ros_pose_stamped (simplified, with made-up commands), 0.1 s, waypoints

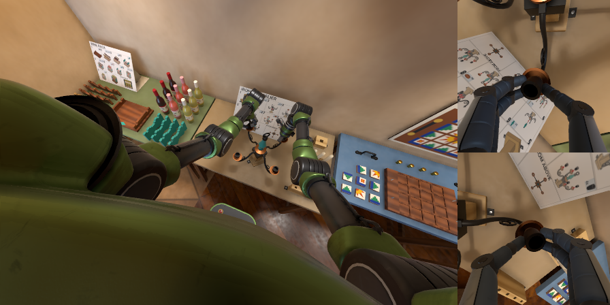R 672 -112 1009, 25 -14 -96, 85 -44 29, 21, tips 0 -21 144, 12 18 146, -12 17 146. L 670 118 1008, 18 -22 -96, -63 72 -29, 21, tips 0 19 145, 12 -20 146, -12 -19 146. Base. Camera 94 23 1827, 39 16 -91, 38 -92 0
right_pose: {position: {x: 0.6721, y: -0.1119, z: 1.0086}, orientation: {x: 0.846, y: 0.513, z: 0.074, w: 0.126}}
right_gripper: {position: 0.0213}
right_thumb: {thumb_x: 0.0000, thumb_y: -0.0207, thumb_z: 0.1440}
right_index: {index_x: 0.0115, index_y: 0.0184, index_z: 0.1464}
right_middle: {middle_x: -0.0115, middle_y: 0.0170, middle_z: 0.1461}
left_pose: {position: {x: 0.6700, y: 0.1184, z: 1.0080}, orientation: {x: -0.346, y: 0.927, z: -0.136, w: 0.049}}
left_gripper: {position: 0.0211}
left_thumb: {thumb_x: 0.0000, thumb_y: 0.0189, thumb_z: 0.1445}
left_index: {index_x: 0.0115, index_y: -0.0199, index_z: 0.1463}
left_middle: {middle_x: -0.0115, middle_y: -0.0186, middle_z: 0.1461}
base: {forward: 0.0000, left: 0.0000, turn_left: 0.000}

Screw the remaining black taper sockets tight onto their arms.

right_pose: {position: {x: 0.6729, y: -0.1115, z: 1.0094}, orientation: {x: 0.959, y: 0.242, z: 0.036, w: 0.142}}
right_gripper: {position: 0.0074}
right_thumb: {thumb_x: 0.0000, thumb_y: 0.0003, thumb_z: 0.1360}
right_index: {index_x: 0.0115, index_y: -0.0016, index_z: 0.1384}
right_middle: {middle_x: -0.0115, middle_y: -0.0005, middle_z: 0.1388}
left_pose: {position: {x: 0.6709, y: 0.1209, z: 1.0088}, orientation: {x: -0.060, y: 0.987, z: -0.148, w: 0.008}}
left_gripper: {position: 0.0072}
left_thumb: {thumb_x: 0.0000, thumb_y: -0.0037, thumb_z: 0.1346}
left_index: {index_x: 0.0115, index_y: -0.0011, index_z: 0.1393}
left_middle: {middle_x: -0.0115, middle_y: -0.0018, middle_z: 0.1400}
base: {forward: 0.0004, left: 0.0000, turn_left: 0.000}
